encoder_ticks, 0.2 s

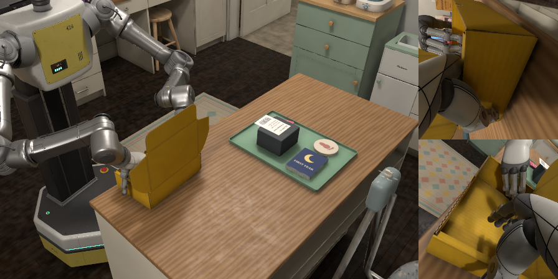R joints 48 46 -35 95 86 -79 -37, 657 -210 894, 0 -5 -100, 15 99 -5, 104, tips 9 -10 133, 24 112 135, 7 113 135, -12 113 131. L joints 46 31 -52 100 43 -45 -44, 716 -2 873, 70 -7 -71, 11 99 1, 5, tips 17 -40 134, 24 -60 134, 7 -60 135, -11 -60 131. Torso joints 702. Base. Camera 1408 -861 1822, -46 64 -62, 82 57 -1
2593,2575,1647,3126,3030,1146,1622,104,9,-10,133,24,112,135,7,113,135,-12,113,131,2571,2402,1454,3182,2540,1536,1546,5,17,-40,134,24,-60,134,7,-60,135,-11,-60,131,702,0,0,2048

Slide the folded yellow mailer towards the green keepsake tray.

2595,2572,1645,3121,3029,1146,1621,103,9,-10,133,25,113,135,7,113,135,-12,113,131,2571,2403,1454,3178,2544,1539,1543,0,19,-58,127,23,-51,130,6,-54,132,-11,-57,130,702,29,22,2042
